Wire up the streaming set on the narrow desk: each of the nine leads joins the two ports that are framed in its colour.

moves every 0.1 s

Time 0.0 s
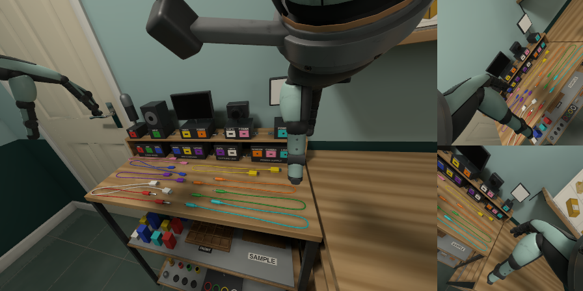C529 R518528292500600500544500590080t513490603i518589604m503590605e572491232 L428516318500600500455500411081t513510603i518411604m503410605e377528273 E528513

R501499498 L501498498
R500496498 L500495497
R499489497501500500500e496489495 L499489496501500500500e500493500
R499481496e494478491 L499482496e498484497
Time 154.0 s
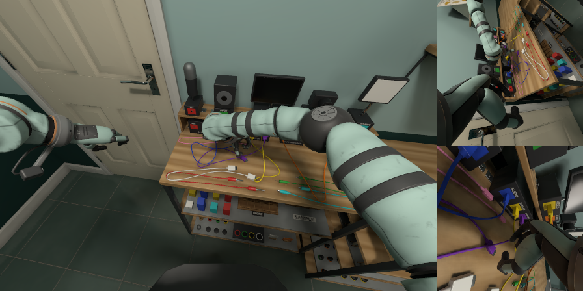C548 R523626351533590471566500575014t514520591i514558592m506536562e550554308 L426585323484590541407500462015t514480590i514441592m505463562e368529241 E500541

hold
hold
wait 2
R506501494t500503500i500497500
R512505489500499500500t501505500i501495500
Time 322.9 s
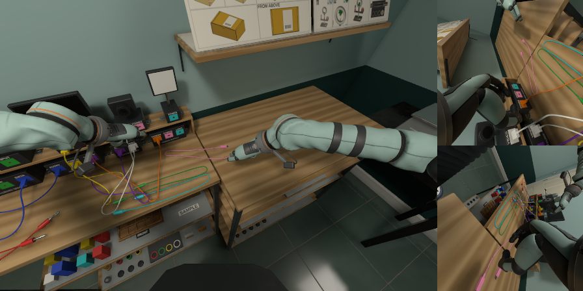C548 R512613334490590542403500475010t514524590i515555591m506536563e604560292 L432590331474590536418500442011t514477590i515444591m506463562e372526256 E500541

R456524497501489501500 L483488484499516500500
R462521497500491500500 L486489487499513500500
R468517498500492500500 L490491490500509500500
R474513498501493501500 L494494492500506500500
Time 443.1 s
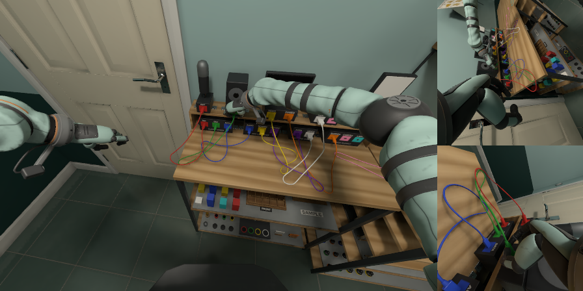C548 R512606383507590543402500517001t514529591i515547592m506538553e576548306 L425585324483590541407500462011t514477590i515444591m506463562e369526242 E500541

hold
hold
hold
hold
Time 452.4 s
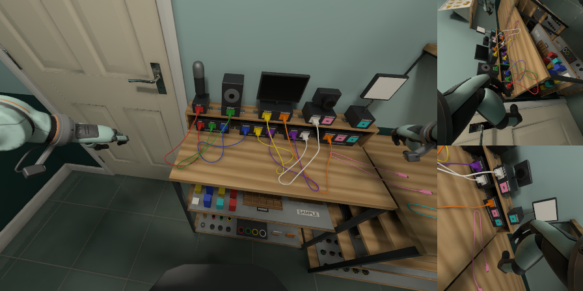C548 R632590328545589498505500600012t514522591i514557591m505537562e628587244 L426586325484590541407501462011t514477590i515444591m506463562e372526244 E500541

B513451475
B515446473
B516445473
R497496498 B514449475
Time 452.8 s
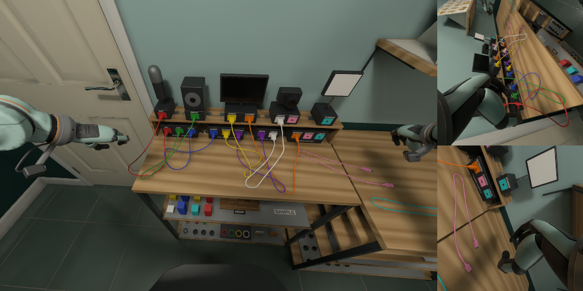C548 R631592327543590498505500600012t514522591i514557591m505537562e623587243 L425585325483590540407499462011t514477590i515444591m506463562e367526243 E500541

B511458479
B508470485
B505485492
hold
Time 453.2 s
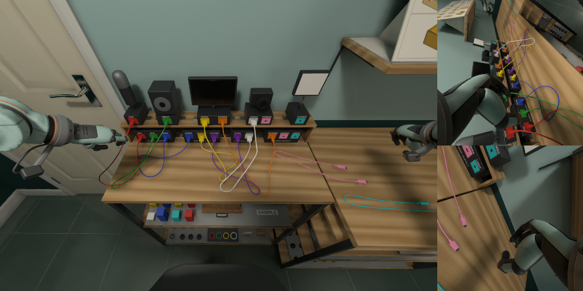C548 R630592327543590498504500600012t514522591i514557591m505537562e623587242 L424585324483590541407499462011t514477590i515444591m506463562e366526242 E500541

hold
hold
hold
hold
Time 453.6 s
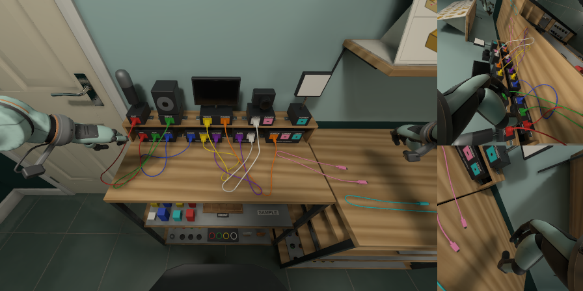C548 R631591328544590498505500600012t514522591i514557591m505537562e626587243 L425585325484590541407500462011t514477590i515444591m506463562e370526243 E500541

hold
hold
hold
R498499499
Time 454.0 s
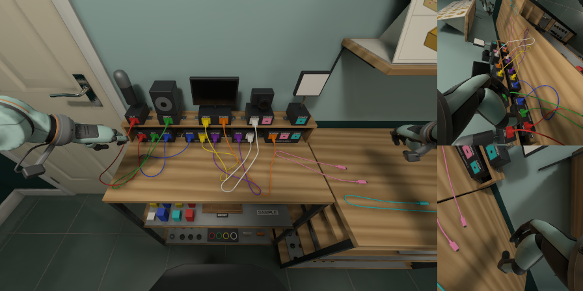C548 R631591327544590498505500600012t514522591i514557591m505537562e624587243 L425585325483590541407500462011t514477590i515444591m506463562e368526243 E500541

R499509499
R500521498
R501533498
R500541498
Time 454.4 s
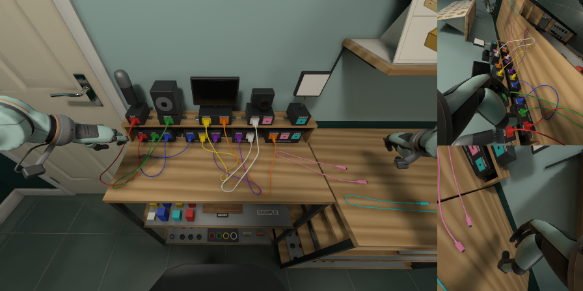C548 R631598327544590498505500600012t514522591i514557591m505537562e622592240 L425585325483590541407500462011t514477590i515444591m506463562e369526243 E500541

R499542497
R499540497
R500535498
R500529498
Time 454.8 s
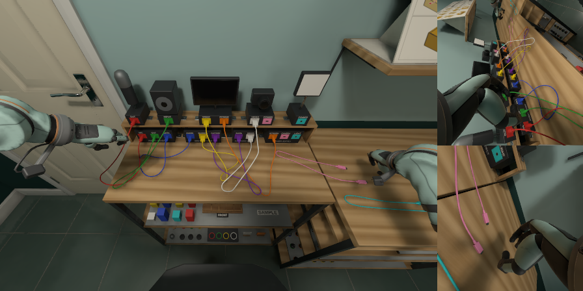C548 R631618327544590498505500600012t514522591i514557591m505537562e618599235 L425585325483590541407500462011t514477590i515444591m506463562e369526243 E500541

R500521498
R499514498
R499507499
R500501499
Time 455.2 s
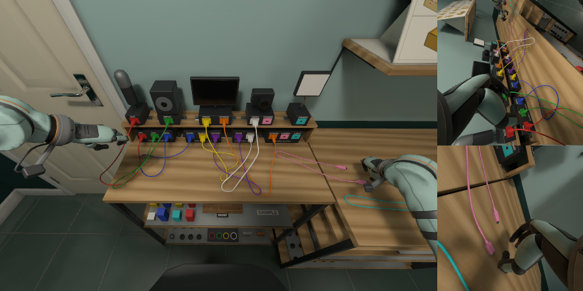C548 R631625326544590498505500600012t514522591i514557591m505537562e616602233 L425585325483590541407500462011t514477590i515444591m506463562e369526243 E500541

hold
hold
hold
R499508499500501500500
R498518499
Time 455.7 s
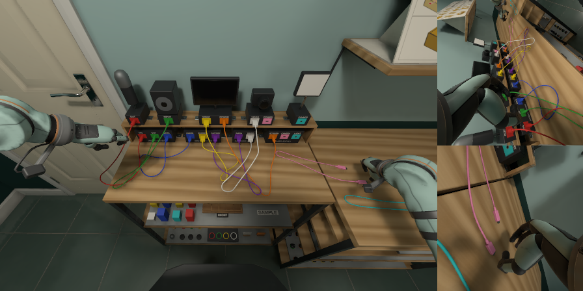C548 R631627326544590498505500600012t514522591i514557591m505537562e615602233 L425585325483590541407500462011t514477590i515444591m506463562e369526243 E500541

R499521499501501500500
R499519499
R499515499
R500510499
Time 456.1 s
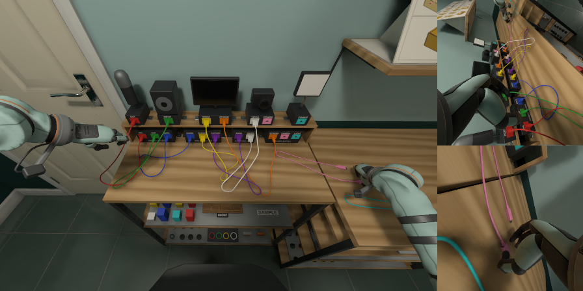C548 R630636326544590498506500600012t514522591i514557591m505537562e613605232 L425585325483590541407500462011t514477590i515444591m506463562e369526243 E500541

R500504499
hold
Rt500503500i500498500
Rt501505500i501495500
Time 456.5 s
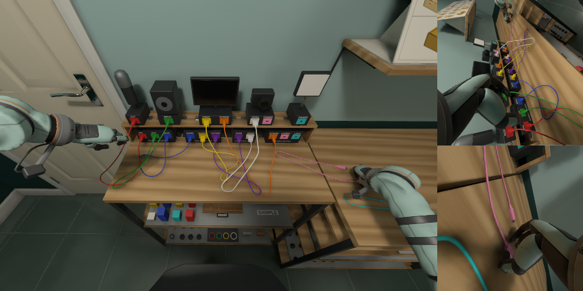C548 R630637327544590498506499600011t514523590i514556591m505537562e613606232 L425585325483590541407500462011t514477590i515444591m506463562e369526243 E500541

hold
Ri501496500
Ri500496500
Rt500501500i500496501
